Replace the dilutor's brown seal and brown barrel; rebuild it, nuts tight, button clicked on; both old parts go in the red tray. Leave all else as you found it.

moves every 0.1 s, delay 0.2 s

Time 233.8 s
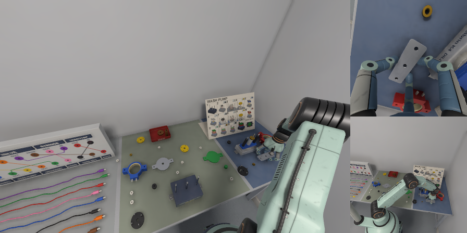C540 R646667353500600500469500595043t500468647i523515645m477515646e597550306

R499462501
R497454502
R494451504
R490452507
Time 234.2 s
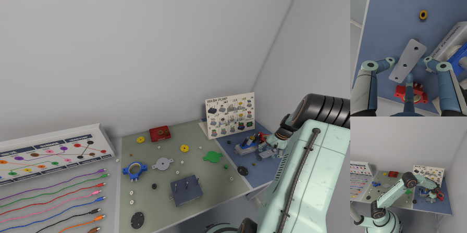C540 R645654353500600500469500595041t500468647i522515645m478515645e593543302

R484455512
R478459515
R471466519
R466473523
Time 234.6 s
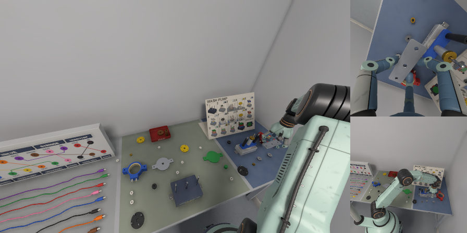C540 R641636356500600500469500595041t500468647i522515645m478515645e588536299

R465487524
R468499522
R479508515
R491512506
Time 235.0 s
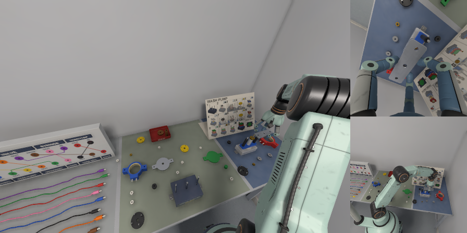C540 R627625365500600500469500595041t500468647i522515645m478515645e579533299

R497509502
R499503500
hold
hold
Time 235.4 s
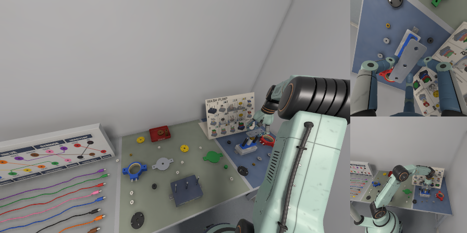C540 R621629369500600500469500595041t500468647i522515645m478515645e577534302

R501500500
R501502500
R501503500499500500500
R501503499
R500504500i496494498m503494498
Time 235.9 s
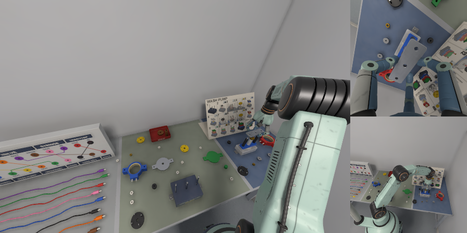C540 R621629369500600500469500595041t500468647i522515645m478515645e578535302

R500504500
R500504500
hold
hold
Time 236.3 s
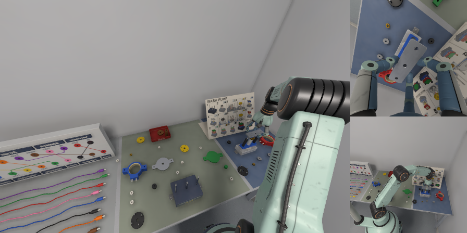C540 R621631369500600499469501595041t500468647i521515645m478515645e578535302

hold
R500500500
R500502500
R500504500
R500504500
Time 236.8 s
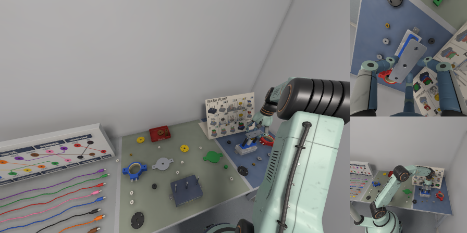C540 R622632369500600499469501595041t500468647i521515645m478515645e578535303

R500504500t500509497i497493498
R500504500
R500504500
R500504500i495495498m504495498
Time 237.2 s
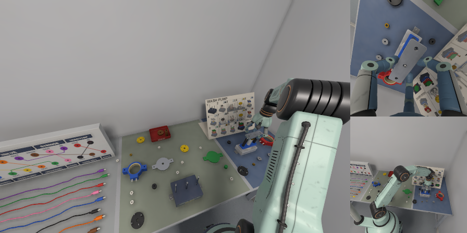C540 R622634369500600499469501595041t500468647i522515645m478515645e578536303

R500504500
hold
hold
hold
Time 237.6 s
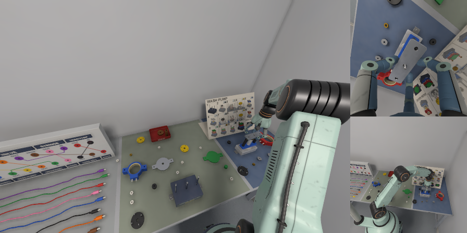C540 R622635369500600499469501595041t500468647i521515645m478515645e579536304

R500506500
R500512500
R500509500
R500503500
hold
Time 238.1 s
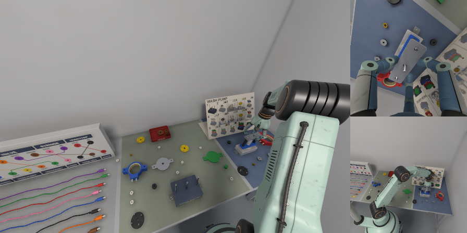C540 R621639369500600499469501595041t500468647i521515645m478515645e579538305

hold
Rt500504499i498497499m502497499
Rt500499500i500499500m500499500
Rt500498500i502501500m498501500
Rt500496500i504502500m496502500
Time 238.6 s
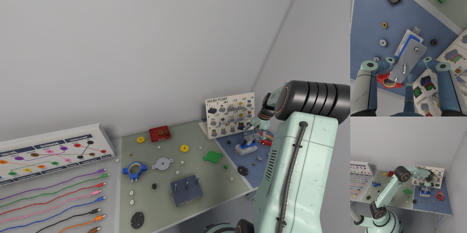C540 R622639369500600499469501595041t500467647i521515645m478515645e579538305

Rt500492500i511505501m490505501
Ri512504501m489505501
Rt500497500i509503501m491503501
hold
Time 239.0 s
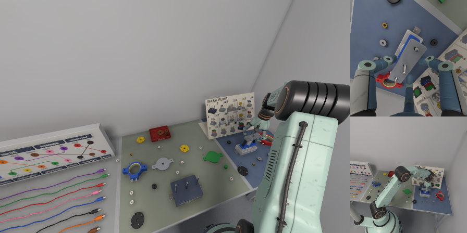C540 R622639369500600499469501595054t500461647i527518646m473518646e579538305

hold
hold
R500488500t500512500i491494501m509494501
R500475500
R500468500t500511500i491494500m509494500
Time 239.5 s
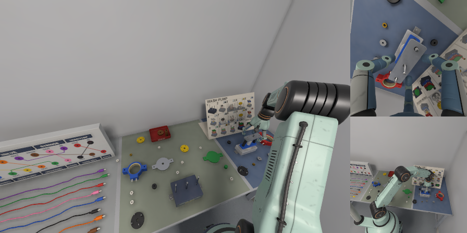C540 R622639369500600499469501595063t500460647i533520646m466520646e579538305

R501468498t500504499i495496498m505497498
R507478489i499499499m502499499
R514492480t500501500i499499500m501499500
R519509472
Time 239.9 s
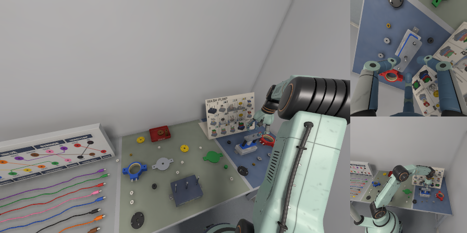C540 R622627368500600499469501595041t500472647i524514647m475514647e577534301

R521522469
R519532471
R517539475500500499500
R513544481
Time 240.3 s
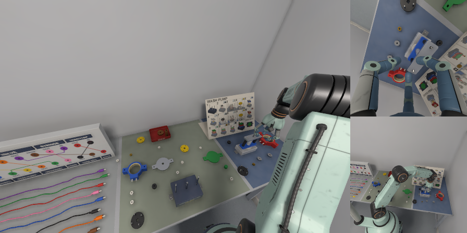C540 R629629358500600499469501595039t500473647i524513647m476513646e580531296

R509547486
R505546491
R503544494501500500500
R502535497
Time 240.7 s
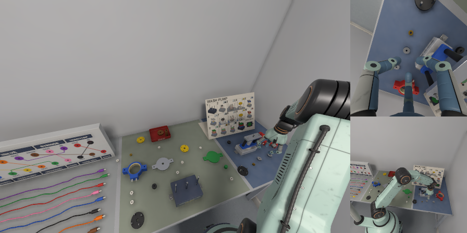C540 R635647349500600499469501595038t500473647i523513647m476513647e586535298

R501523499
R500512499
hold
hold
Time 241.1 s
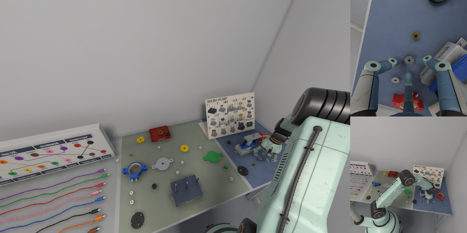C540 R636663347500600500469500595038t500473647i523513647m476513647e591542302

hold
R499505500t500505500i496498500m504498500
R499511500
R499511500t500505500i496498500m504498500
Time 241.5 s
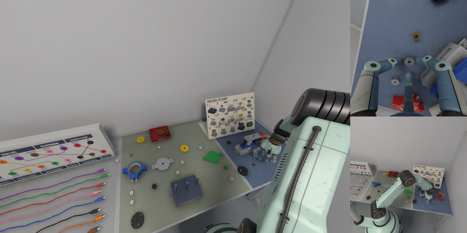C540 R636664347500600500469500595037t500474647i523513647m477513647e591542303

R499508501t500505500i496498500m504498500
R499505500t500505500i496498500m504498500
Rt500505500i496498500m504498500
Rt500505500i496497500m504498500
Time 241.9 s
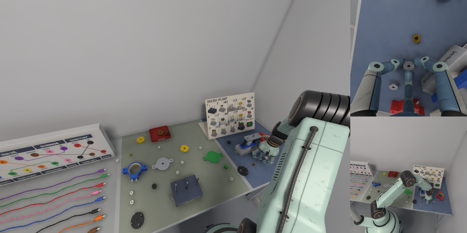C540 R636668347500600500469500595025t500480647i518510647m482511647e592544304

Rt500500499i496497500m500499500
Rt500503498i496498498m504497498
Rt500506497i492496496m509494496
Rt500508497m509495496
